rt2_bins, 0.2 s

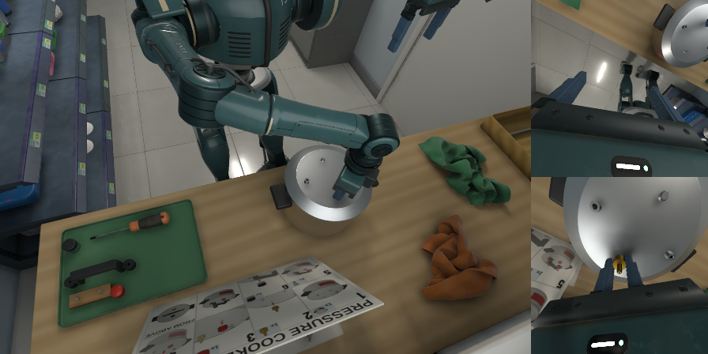R 525 1 988, 0 -1 -100, -49 87 0, 21. L 353 267 1209, 0 0 -100, 0 -100 0, 110. Base. Camera 677 -347 1552, -41 31 -86, 51 86 7

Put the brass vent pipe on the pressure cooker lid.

0 128 128 128 128 128 41 255 128 128 128 128 128 128 0 128 128 128
